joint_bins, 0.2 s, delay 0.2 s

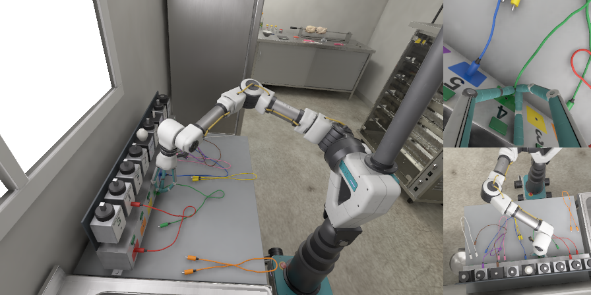R joints 112 27 -112 87 99 -68 -42, 729 -101 47, 18 6 -98, -17 98 3, 4, tips 0 -12 198, 8 -2 201, 3 3 199. Torso joints 273. Base. Camera 533 520 781, -4 -79 -61, -100 -2 9

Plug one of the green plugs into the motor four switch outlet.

128 128 128 129 128 128 128 13 128 126 129 130 129 129 126 129 129 128 128 128 128
